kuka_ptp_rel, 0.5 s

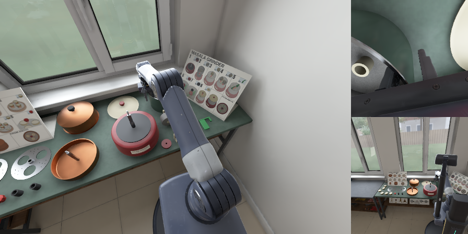R joints -13 70 36 0 74 12, 693 143 60, 0 0 -100, 0 100 0, 33. Torso joints 421. Base. Camera 14 136 719, 59 -15 -80, -24 -97 0

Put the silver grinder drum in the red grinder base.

PTP_REL {A1 -0.09, A2 0.12, A3 -0.16, A4 -0.04, A5 0.14, A6 0.10}
GRIP(0.0)
